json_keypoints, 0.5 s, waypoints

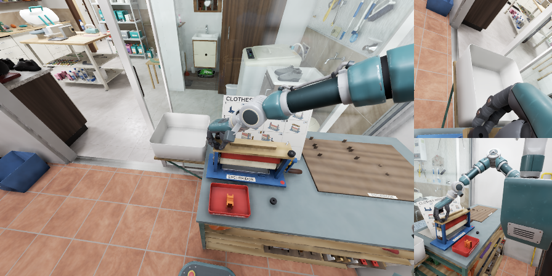R 504 25 202, 0 1 -100, 49 87 1, 17, tips 15 29 124, 24 61 125, 6 62 125, -10 43 56, -22 42 51. Base. Camera 132 10 623, 69 10 -72, 14 -99 0
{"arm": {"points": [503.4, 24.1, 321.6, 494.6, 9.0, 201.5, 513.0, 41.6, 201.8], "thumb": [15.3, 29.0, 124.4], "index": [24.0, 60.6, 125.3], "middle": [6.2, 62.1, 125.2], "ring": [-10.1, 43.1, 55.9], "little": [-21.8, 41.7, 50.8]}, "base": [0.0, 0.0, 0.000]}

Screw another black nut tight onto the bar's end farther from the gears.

{"arm": {"points": [504.4, 22.5, 321.7, 496.0, 14.9, 201.7, 511.4, 31.2, 201.7], "thumb": [16.5, 42.2, 120.8], "index": [22.5, 52.8, 122.7], "middle": [5.8, 54.4, 122.3], "ring": [-10.4, 42.5, 56.2], "little": [-21.5, 41.7, 50.7]}}
